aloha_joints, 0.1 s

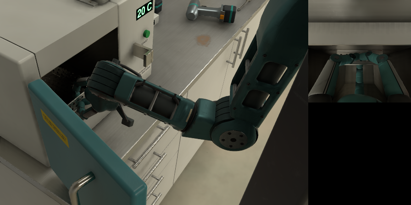R joints -67 1 109 -41 -99 -34, 343 336 1004, 52 52 -68, -37 85 37, 5, tips 0 -7 148, 6 3 146, -16 9 153. Torso joints 835. Camera -298 310 1592, 71 -19 -68, -21 -98 5
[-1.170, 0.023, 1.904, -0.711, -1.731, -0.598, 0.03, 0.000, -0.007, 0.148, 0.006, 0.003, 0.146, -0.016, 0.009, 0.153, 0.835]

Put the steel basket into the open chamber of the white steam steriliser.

[-1.157, 0.047, 1.872, -0.708, -1.711, -0.601, 0.00, 0.000, -0.001, 0.145, -0.002, -0.001, 0.142, 0.004, -0.003, 0.140, 0.835]
